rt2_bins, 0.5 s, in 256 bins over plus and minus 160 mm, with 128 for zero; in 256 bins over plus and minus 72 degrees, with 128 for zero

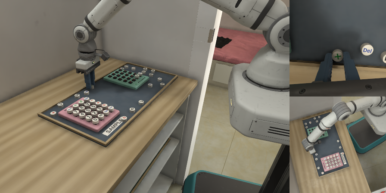R 726 3 22, -1 0 -100, 5 100 -1, 19. Base. Camera 278 765 482, 22 -83 -51, -96 -28 4

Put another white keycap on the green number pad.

0 101 111 172 129 128 146 255 128 128 128
